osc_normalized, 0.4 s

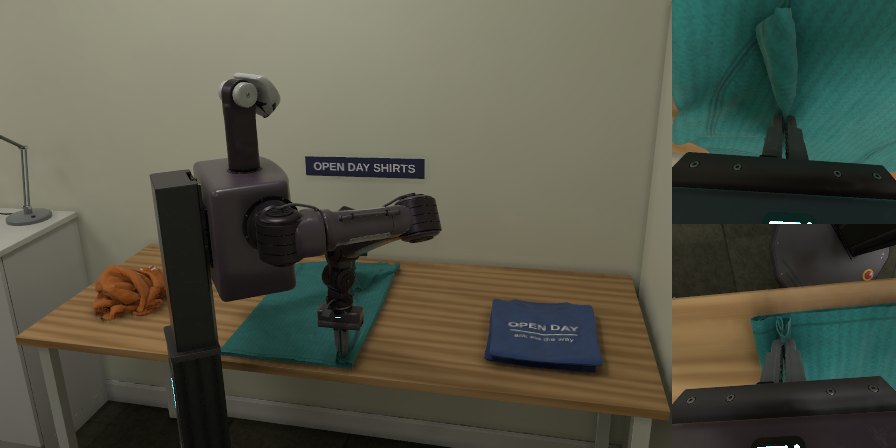R 266 6 33, 0 0 -100, -82 57 0, 4. L 454 451 50, 8 29 -95, -96 27 0, 4. Base. Camera -227 -1483 938, 30 89 -33, 94 -33 -5

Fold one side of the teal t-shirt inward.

[-0.006, 0.006, -0.029, 0.000, 0.000, 0.000, 0.99, -0.025, 0.019, -0.107, -0.002, 0.002, 0.068, 0.98, 0.000, 0.000, 0.000]
